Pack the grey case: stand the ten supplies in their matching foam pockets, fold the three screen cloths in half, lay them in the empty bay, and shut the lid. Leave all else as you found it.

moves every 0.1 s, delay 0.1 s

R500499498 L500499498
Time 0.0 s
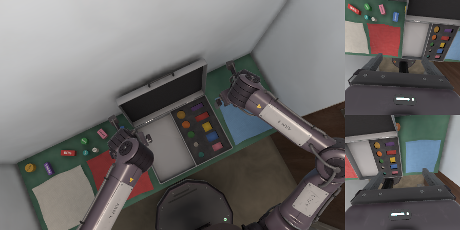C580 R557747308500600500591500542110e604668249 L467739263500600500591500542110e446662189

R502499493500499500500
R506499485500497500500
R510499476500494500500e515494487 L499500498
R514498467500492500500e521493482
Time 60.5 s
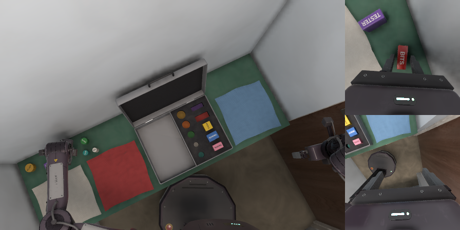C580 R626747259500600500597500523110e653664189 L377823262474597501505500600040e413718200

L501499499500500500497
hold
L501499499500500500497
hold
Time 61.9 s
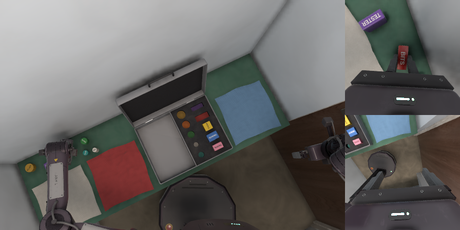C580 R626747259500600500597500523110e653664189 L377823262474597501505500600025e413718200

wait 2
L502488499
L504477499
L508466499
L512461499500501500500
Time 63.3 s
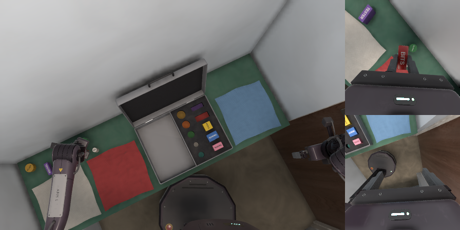C580 R626747259500600500597500523110e653664189 L400802264476597510540500592025e411716186

L533495502500517500500
L533495502500516500500
L534495502500516499500
L534495502500517499500
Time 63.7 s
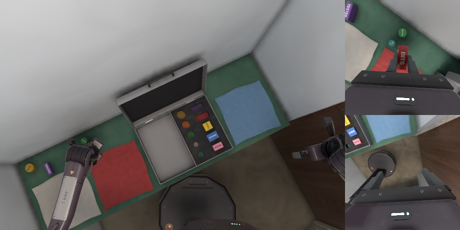C580 R627747259500600500597500523110e653664189 L415800265479597516562500579025e411716185

L533495502500517500500
L534495502500516500500
L534495502500516500500
L534495502500516500500
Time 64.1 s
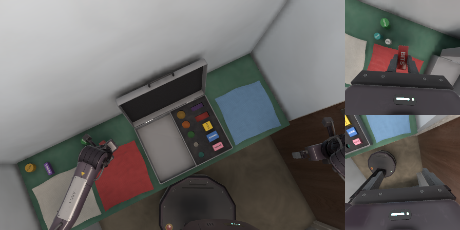C580 R627747259500600500597500523110e653664189 L430798267484597521580500561025e411716186

L533495502500516500500
L533495502500517500500
L534495501500517499500
L534495501500516499500
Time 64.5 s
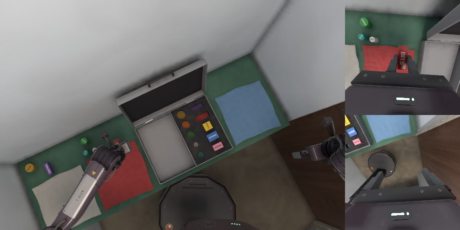C580 R627747259500600500597500523110e653664189 L444796268490597524592500538025e411715190

L533495502500516500500
Re499500502 L533496503500516500500e503495520
L534497505500516500500
L534496509501517500500
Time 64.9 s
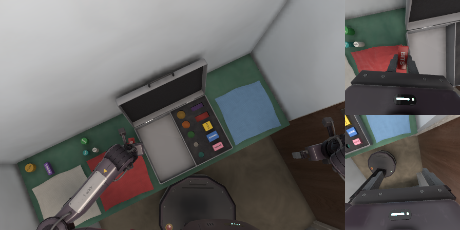C580 R627747259500600500597500523110e653664189 L459795269496597525599500514025e412714197

L536499511500517499500
L536499514500516499500
L536500516500516500500
L535500516500516500500e516494535
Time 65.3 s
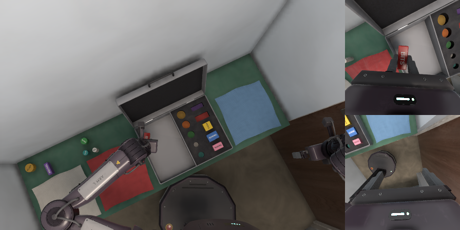C580 R627747259500600500597500523110e653664189 L475794275503597525599500489025e416712210

L535500516500516500500e517494533
L535500516501517500500e518497531
L535501515501517500500e520496530
L535500516501516499500
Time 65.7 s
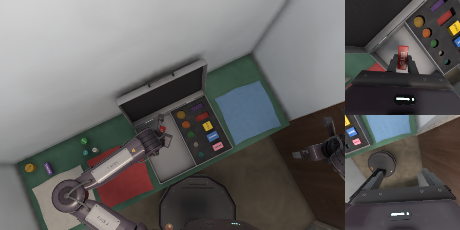C580 R627747259500600500597500523110e653664189 L491795282509597524593500464025e424710224

L535499516500516499500
L535500515500516500500
L535500515500516500500
L534500515500517500500
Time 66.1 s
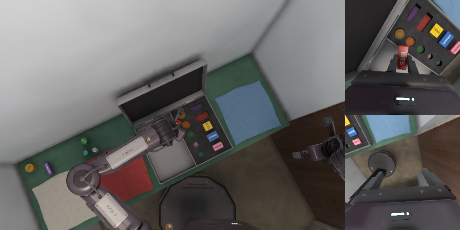C580 R627747259500600500597500523110e653664188 L506796290515597521581500442025e433709236

L534500516501517500500
L535500516501516500500e531497522
L534500515500516500500e531497520
L533500515500516499500e532499518
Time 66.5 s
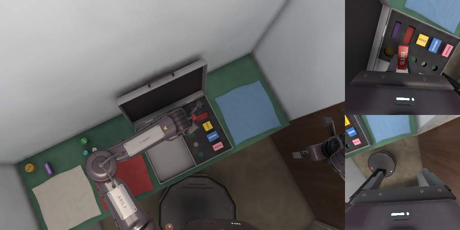C580 R627747259500600500597500523110e653664188 L522796297520597516564500423025e446709246

L530503513500516499500
L525506511501515500500
L518515508501510500500
L511522504
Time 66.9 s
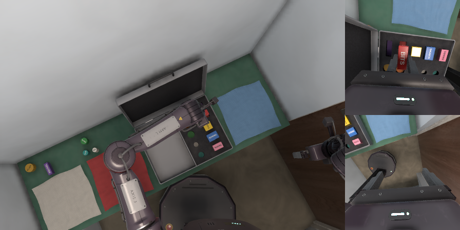C580 R627747259500600500597500523110e654664188 L535799303523597511544500410025e459709253

L504522502
L500517500
L498511499
L499506498
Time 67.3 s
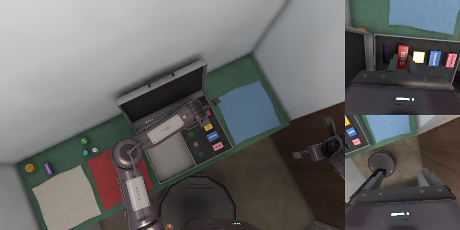C580 R627747259500600500597500523110e654664188 L537808304523597511543500410025e464714255

L499503499
L499503499
L499502499
L499501499
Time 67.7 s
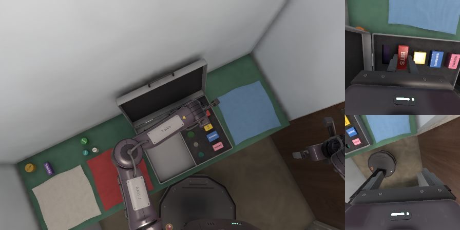C580 R627747259500600500597500523110e654664188 L537810304523597511543500410025e464716255

hold
L499500499
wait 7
L498499498
hold
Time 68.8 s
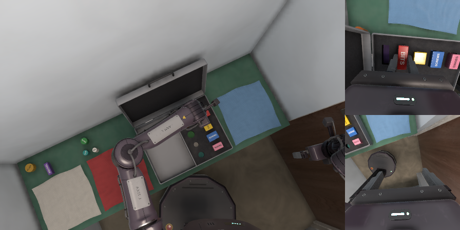C580 R627747259500600500597500523110e654664188 L537810304523597511543500410025e464716255

L498499499
hold
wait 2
L499500499
L499501499500499500500
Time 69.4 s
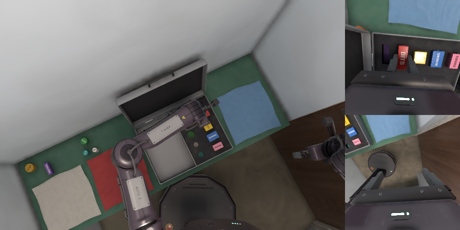C580 R627747259500600500597500523110e654664188 L537810304523597511543500410025e464716255

hold
L500500499
L500500499
L499500499
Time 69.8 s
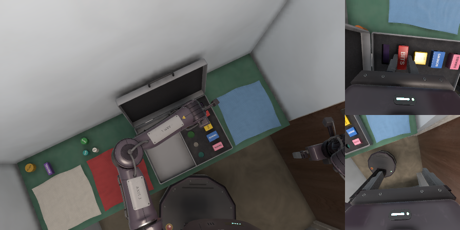C580 R627747259500600500597500523110e654664188 L537811304523597511544500410025e464716255

L499500499
L499501499
L499501499
L499501499
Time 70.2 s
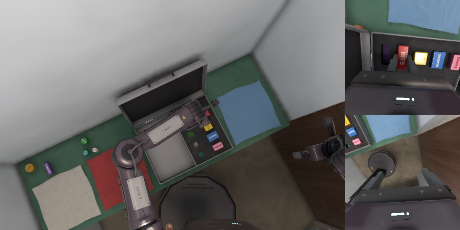C580 R627747259500600500597500523110e654664188 L537812304523597511544500410025e464717255

L499501499
L499502499
L499502499
L499502499
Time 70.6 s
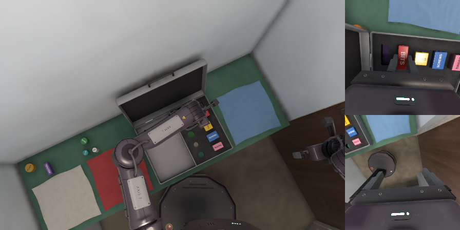C580 R627747259500600500597500523110e654664188 L537813304523597511544500410025e465717255

L499502499
L499502499
L499502498
hold
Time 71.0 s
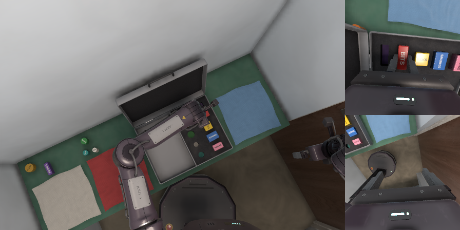C580 R627747259500600500597500523110e654664188 L537814304523597511544500410025e465718255

L499500499
hold
hold
L499500499500500500507
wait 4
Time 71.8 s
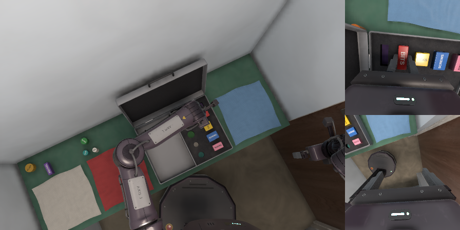C580 R627747259500600500597500523110e654664188 L537814304523597511544500410026e465718255

hold
hold
hold
L498490499e500492500
L496478498
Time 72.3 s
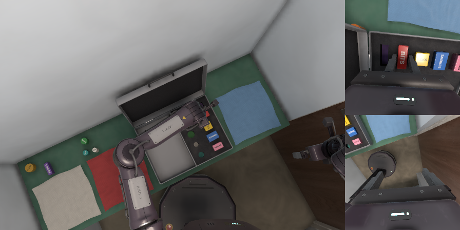C580 R627747259500600500597500523110e654664189 L537814304523597511544500410032e465718255

L492468495
L486465491500498500500
L476473486500493500500
L467484483500489500500
